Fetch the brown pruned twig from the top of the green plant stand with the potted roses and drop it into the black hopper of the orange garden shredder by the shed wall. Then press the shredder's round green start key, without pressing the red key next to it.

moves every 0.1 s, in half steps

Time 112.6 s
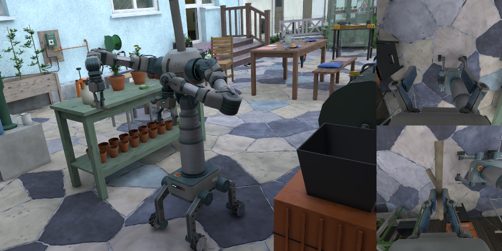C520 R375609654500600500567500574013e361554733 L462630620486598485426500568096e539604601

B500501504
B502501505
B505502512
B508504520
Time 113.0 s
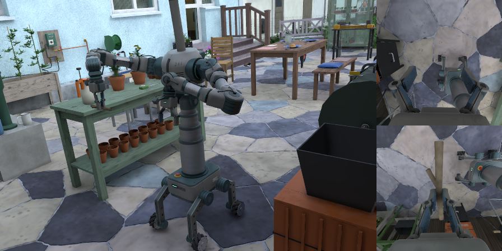C520 R376609650500600499565501576013e361554729 L465630619487598485424500565096e542604602

B510505527
B512507533
B515508540
B517509547
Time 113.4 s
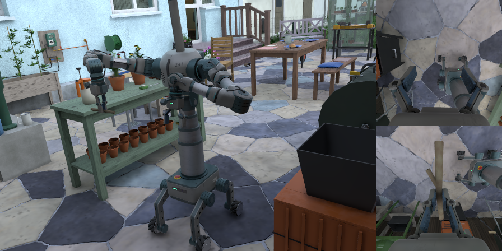C520 R383610634500600499558500582013e360554710 L475630611489598484418500558096e554604602

B519510553
B521511558
B523512563
B525513567
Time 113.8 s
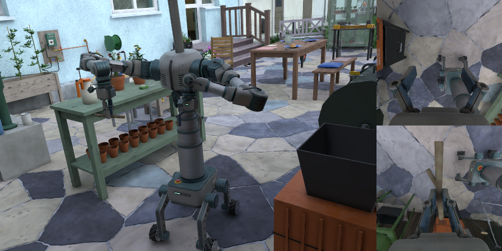C520 R397610610500600500545500589013e363554679 L490630602491598482411500545096e573604605

B526514572
B527515575
B528516578
B530516581
